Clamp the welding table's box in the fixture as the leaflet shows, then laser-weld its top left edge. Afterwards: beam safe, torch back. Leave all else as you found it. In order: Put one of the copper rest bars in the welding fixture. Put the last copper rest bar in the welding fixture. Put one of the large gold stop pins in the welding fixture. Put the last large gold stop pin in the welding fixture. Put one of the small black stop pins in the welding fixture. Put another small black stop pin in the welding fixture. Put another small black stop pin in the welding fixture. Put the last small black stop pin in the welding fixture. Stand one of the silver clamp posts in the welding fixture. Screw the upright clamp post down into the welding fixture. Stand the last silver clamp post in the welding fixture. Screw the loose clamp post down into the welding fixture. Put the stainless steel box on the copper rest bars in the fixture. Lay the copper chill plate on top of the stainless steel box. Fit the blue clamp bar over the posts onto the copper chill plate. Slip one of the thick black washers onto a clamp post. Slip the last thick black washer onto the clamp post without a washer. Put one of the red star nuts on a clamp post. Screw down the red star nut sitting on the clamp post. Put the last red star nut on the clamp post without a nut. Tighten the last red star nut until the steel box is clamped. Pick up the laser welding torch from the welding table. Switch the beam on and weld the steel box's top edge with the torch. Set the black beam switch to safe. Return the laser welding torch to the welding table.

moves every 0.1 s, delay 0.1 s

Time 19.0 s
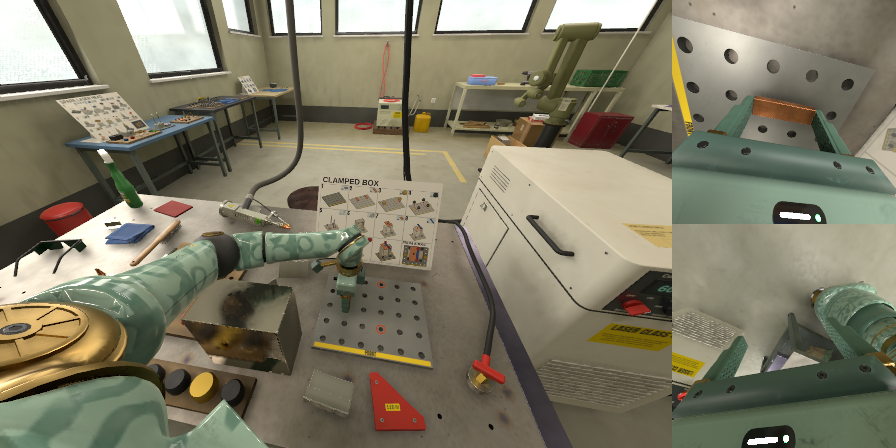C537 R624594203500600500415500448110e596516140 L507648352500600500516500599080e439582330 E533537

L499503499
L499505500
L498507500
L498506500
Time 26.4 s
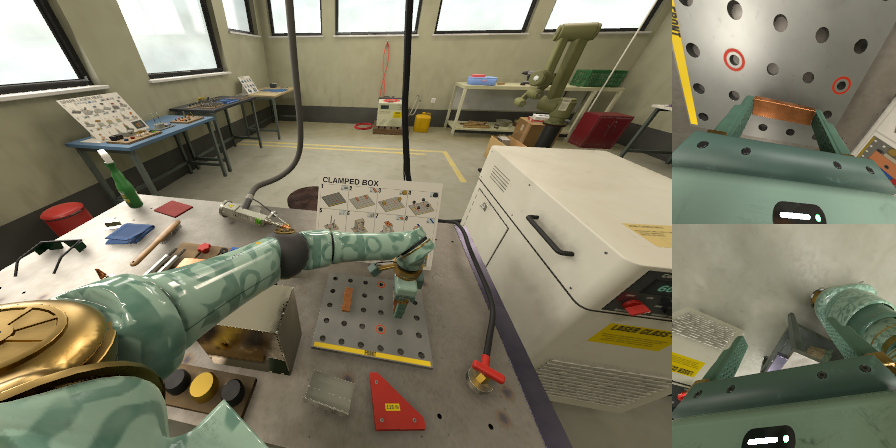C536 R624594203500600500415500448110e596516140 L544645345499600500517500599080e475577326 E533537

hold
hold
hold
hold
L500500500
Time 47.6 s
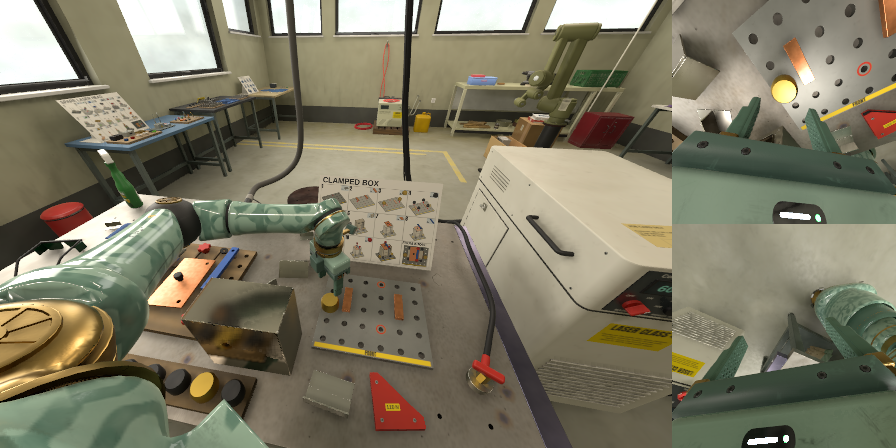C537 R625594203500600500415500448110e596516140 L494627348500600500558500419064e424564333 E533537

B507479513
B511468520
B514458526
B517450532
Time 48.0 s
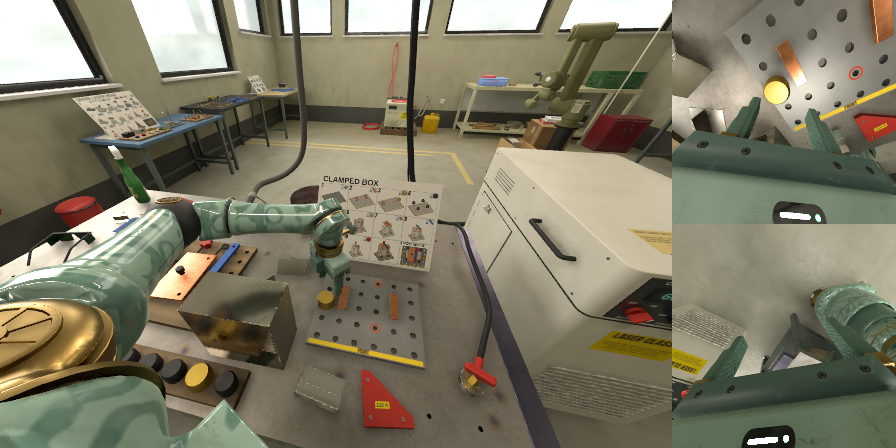C537 R625594203500600500415500448110e596516140 L494627348500600500558500419064e424564333 E533537

B520443536
B522439539
B522437539
B522437539
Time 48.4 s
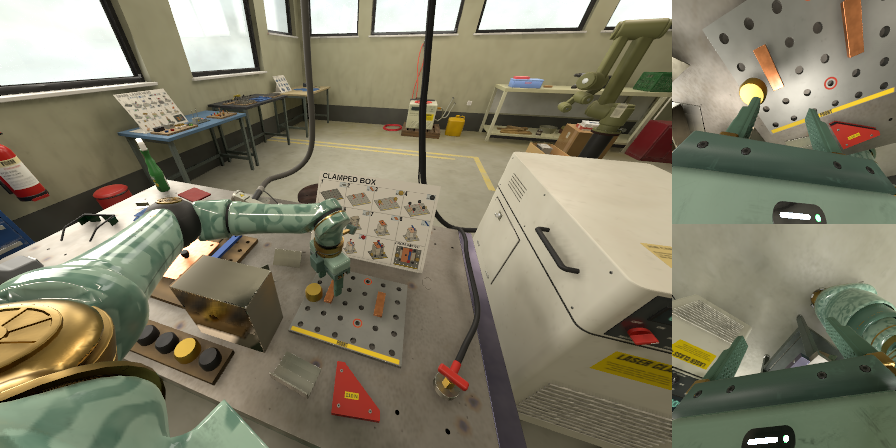C536 R624594203499600500415500448110e596516140 L494627348500600500558500419064e424564333 E533537

B522439539
B520443536
B517450531
B515458526
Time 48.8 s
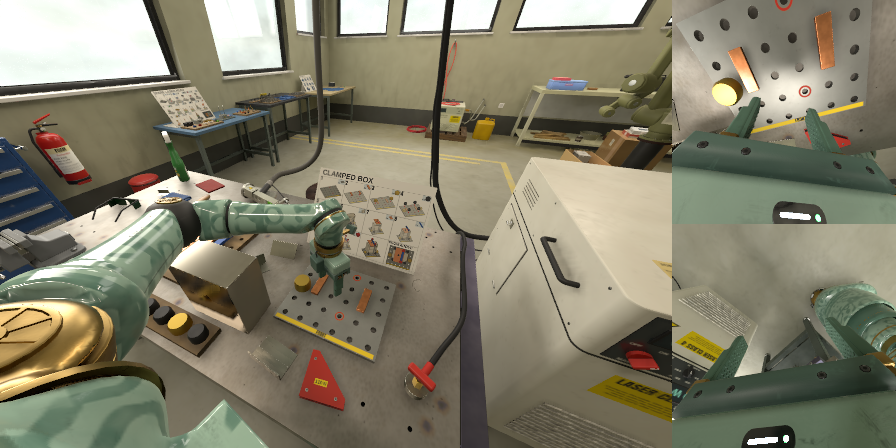C536 R624594203499600500415499448110e596516140 L494627348500600500558500419064e423564333 E533537

B511468520
B507479513
B503490506
hold
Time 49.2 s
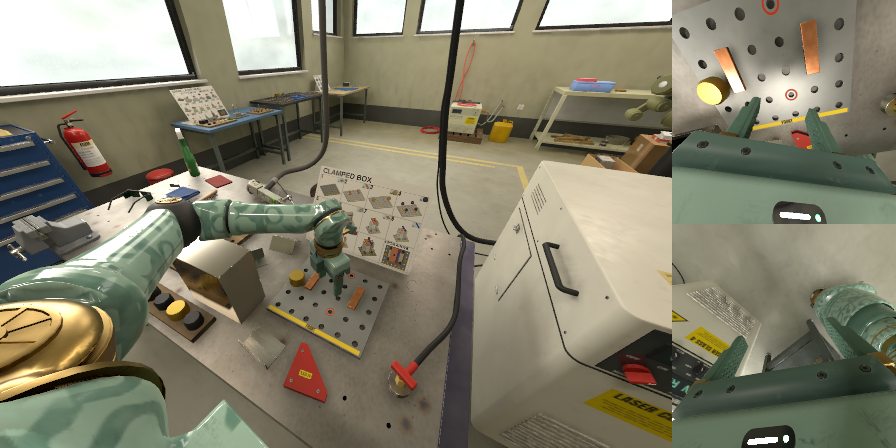C536 R624594203499600500415499448110e595517140 L494627348500600500558500419064e423564333 E533537

hold
hold
hold
hold
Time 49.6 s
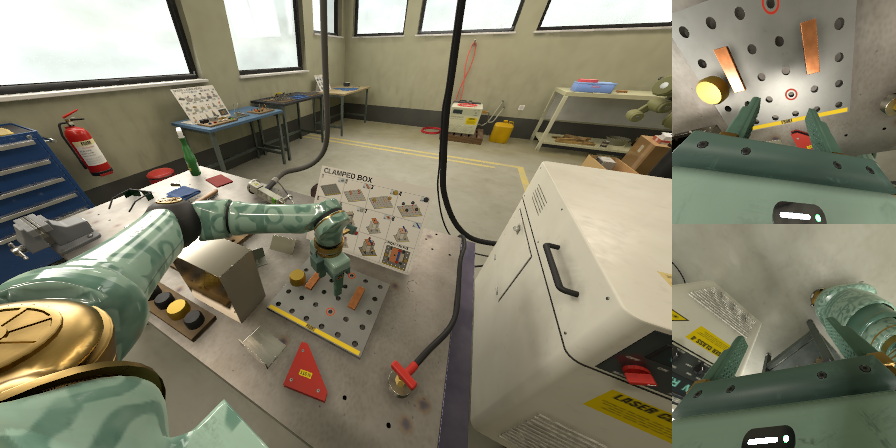C536 R624594203499600500415500448110e596516140 L494627348500600500558500419064e424564333 E533537

hold
L486496490499491501509
L473492479499482502500
L461490472498474502500
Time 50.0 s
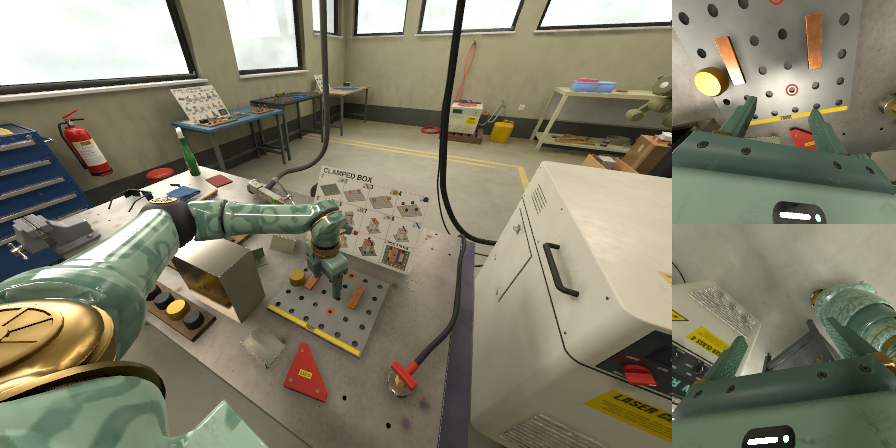C537 R624594203499600500415500448110e596516140 L488625344499600499568500427073e418563331 E533537

L454490468497469502500
L450490468496466502500
L450491470495466502500
L450492472495466502500
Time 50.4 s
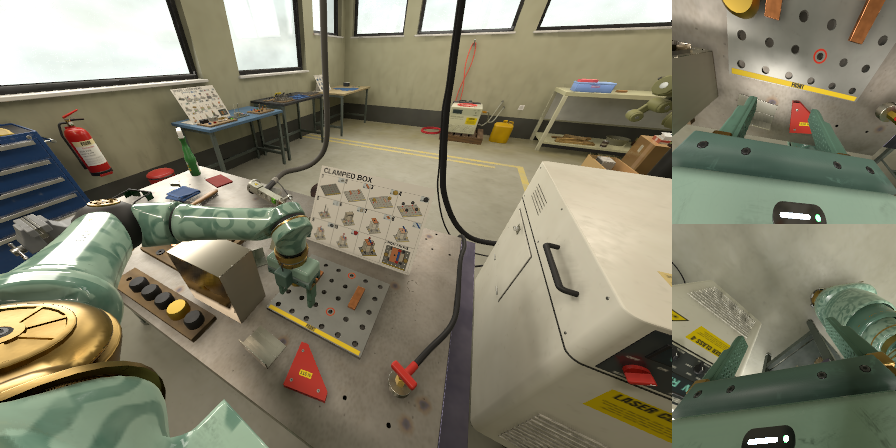C537 R624594203499600500415500448110e596517140 L469622331498600494594499466073e399558322 E533537

L451493475495466502500
L451494478495466501500
L452495480495466500500
L452496483495466499500
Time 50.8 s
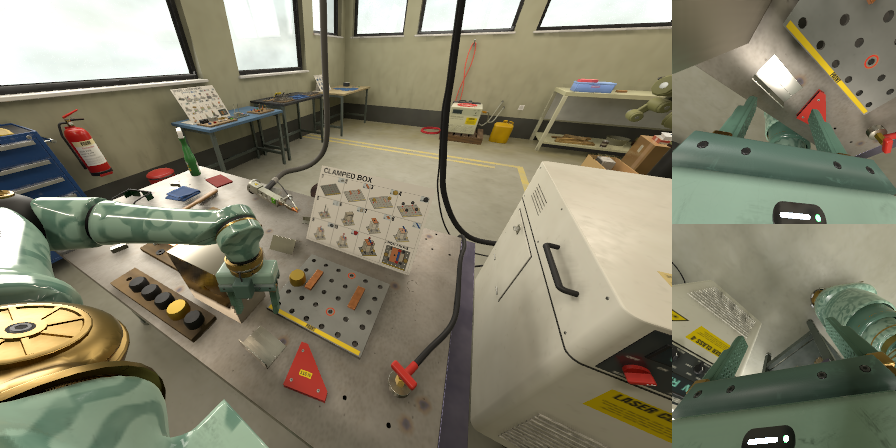C537 R624594203499600500415500448110e596517140 L449619322502599487599500514073e383543306 E533537

L453497486495466499500e476463452
L453499490496466499500e481470452
L453501494496466498500e486475454
L453503498496467497500e491481459
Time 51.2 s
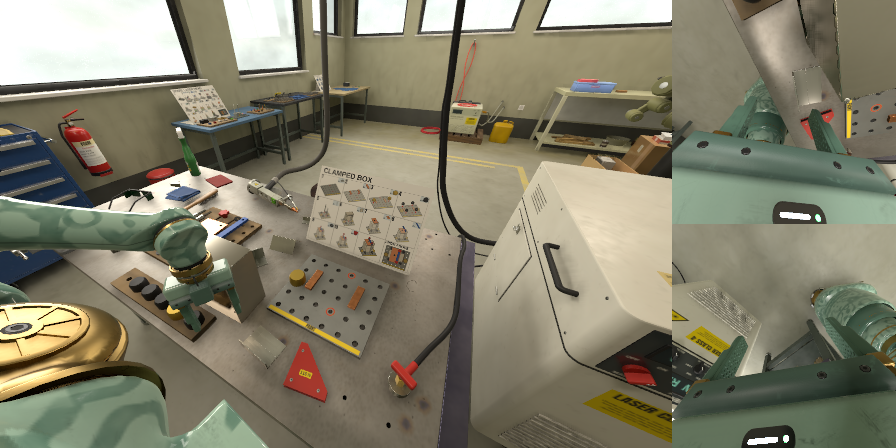C536 R625594203500600500415500448110e596517140 L429619318512598484580500560073e374530286 E533537

L454505503497467497500e493488464
L457507509498467498500e495496473
L458509513498467497500e496502481
L459512518498467497500e496507488
